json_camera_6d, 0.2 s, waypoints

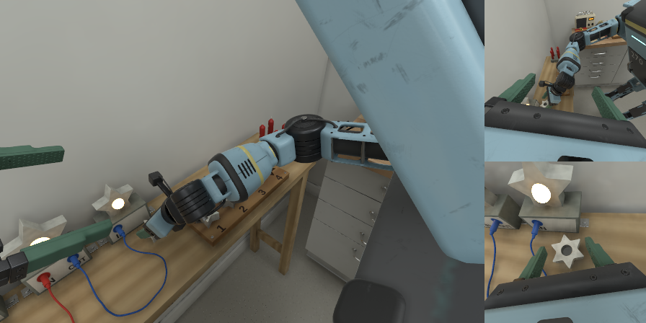R -233 157 640, -64 37 67, 41 -58 71, 74. L -192 33 278, 55 -15 82, 66 67 -32, 110. Base. Camera 566, -1 -78 -62
{"right": {"position": [-0.233, 0.157, 0.640], "rotation": [-0.647, -0.730, -0.218, 0.413, -0.577, 0.705], "gripper": 0.074}, "left": {"position": [-0.192, 0.033, 0.278], "rotation": [0.503, -0.722, -0.475, 0.664, 0.675, -0.322], "gripper": 0.110}, "base": [0.000, 0.000, 0.000]}

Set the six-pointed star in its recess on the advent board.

{"right": {"position": [-0.236, 0.171, 0.654], "rotation": [-0.644, -0.733, -0.221, 0.412, -0.575, 0.707], "gripper": 0.074}, "left": {"position": [-0.192, 0.033, 0.278], "rotation": [0.503, -0.722, -0.475, 0.665, 0.674, -0.321], "gripper": 0.110}, "base": [0.000, 0.000, 0.000]}
